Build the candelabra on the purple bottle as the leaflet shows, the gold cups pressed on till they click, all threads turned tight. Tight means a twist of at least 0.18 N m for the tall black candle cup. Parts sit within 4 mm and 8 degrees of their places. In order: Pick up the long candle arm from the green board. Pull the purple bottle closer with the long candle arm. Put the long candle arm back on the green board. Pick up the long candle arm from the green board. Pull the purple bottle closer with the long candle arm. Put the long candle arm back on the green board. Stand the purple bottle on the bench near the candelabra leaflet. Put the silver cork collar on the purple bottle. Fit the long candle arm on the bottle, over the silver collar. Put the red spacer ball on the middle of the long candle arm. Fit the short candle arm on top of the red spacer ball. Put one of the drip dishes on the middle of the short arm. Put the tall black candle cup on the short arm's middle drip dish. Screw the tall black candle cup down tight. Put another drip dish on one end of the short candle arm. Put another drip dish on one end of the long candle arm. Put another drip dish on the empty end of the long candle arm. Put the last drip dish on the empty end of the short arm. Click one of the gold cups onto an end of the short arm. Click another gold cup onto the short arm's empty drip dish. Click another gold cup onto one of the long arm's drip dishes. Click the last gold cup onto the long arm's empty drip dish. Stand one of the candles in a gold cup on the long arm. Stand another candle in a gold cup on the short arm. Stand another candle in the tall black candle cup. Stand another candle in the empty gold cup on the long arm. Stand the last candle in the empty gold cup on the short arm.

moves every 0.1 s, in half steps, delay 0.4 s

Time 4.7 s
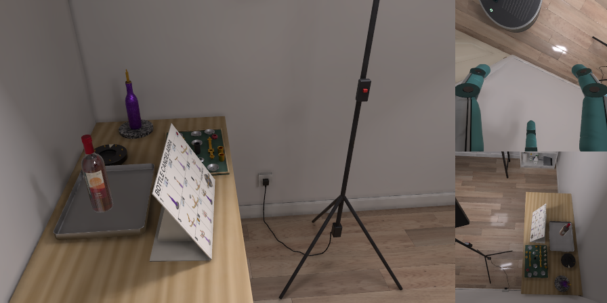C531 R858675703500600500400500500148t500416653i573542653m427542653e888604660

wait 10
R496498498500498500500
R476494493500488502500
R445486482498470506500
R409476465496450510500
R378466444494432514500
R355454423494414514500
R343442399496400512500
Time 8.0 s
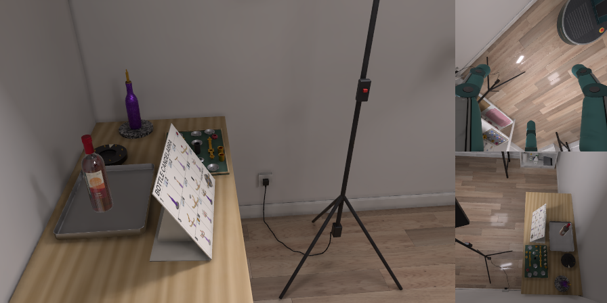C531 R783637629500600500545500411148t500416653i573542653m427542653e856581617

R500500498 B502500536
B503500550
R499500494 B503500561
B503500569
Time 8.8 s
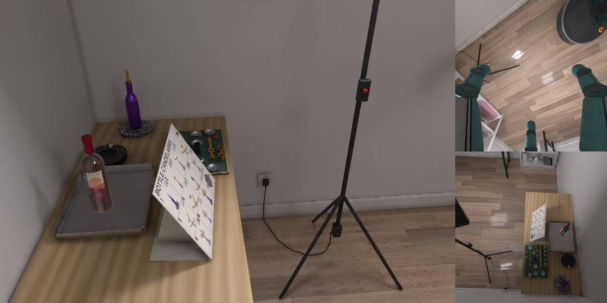C531 R782638602500600500559500419148t500416653i573542653m427542653e857581604

B503500569
B502500561
B502500549
R501498503 B502500536
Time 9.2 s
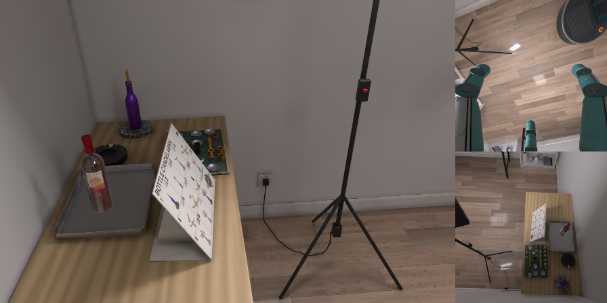C531 R790638564500600500575500434148t500416653i573542653m427542653e861580583

R500498504 B502500522
R497500505
R497502505 B503500501
R498500503 B506500499
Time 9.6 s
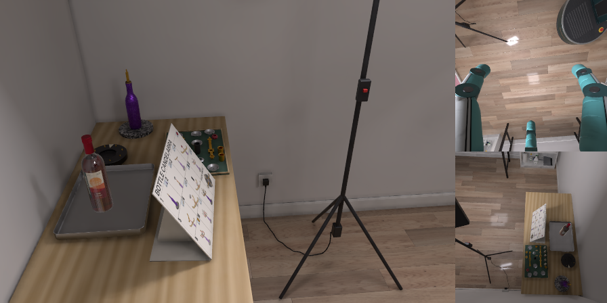C531 R800638538500600500585500447148t500416653i573542653m427542653e869580568

B511500499
B516500499
B521500499
B525500499
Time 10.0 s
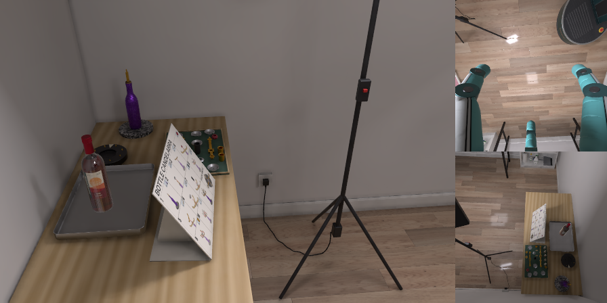C531 R801638534500600500587500450148t500416653i573542653m427542653e870581564

B529500500
B533500500
B537500500
B541500499
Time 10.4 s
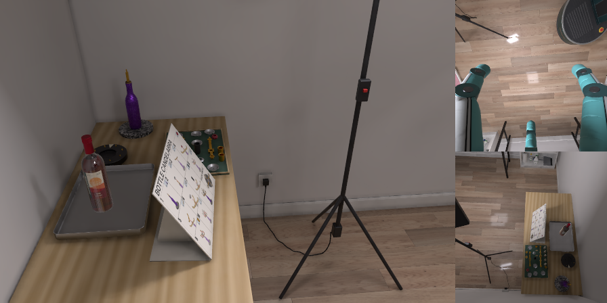C531 R795637531500600500586500450148t500416653i573542653m427542653e865581561

B545500499
B548500499
B552500499
B555500499
